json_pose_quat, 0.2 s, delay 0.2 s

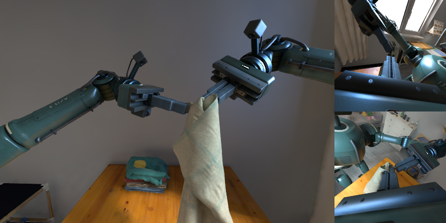R 393 -76 1234, -34 80 -49, 64 58 50, 2. L 404 -29 1222, -42 -88 -21, -90 43 0, 2. Base. Head 0 10. Camera 122 0 1264, 98 0 -18, 0 -100 0
{"right": {"position": [0.393, -0.076, 1.234], "rotation": [0.317, -0.239, -0.831, -0.390], "gripper": 0.002}, "left": {"position": [0.404, -0.029, 1.222], "rotation": [0.531, 0.414, -0.659, 0.335], "gripper": 0.002}, "base": [0.000, 0.000, 0.000], "head": [-0.002, 0.176]}

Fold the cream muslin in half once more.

{"right": {"position": [0.393, -0.077, 1.234], "rotation": [0.317, -0.238, -0.831, -0.390], "gripper": 0.003}, "left": {"position": [0.405, -0.027, 1.223], "rotation": [0.531, 0.415, -0.658, 0.335], "gripper": 0.003}}
